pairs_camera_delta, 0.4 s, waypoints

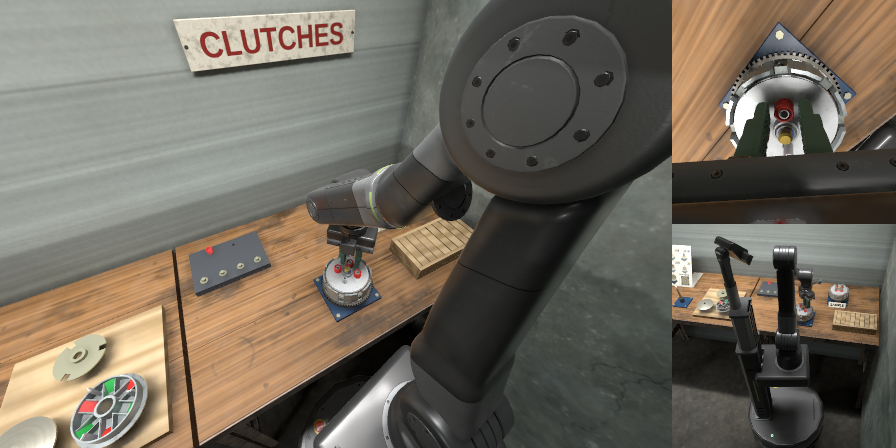R 37 95 648, -1 71 71, 96 20 -20, 26. Base. Head 50 45. Camera 1476, 0 -71 -71

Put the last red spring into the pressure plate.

position x=-1 y=-2 z=-2
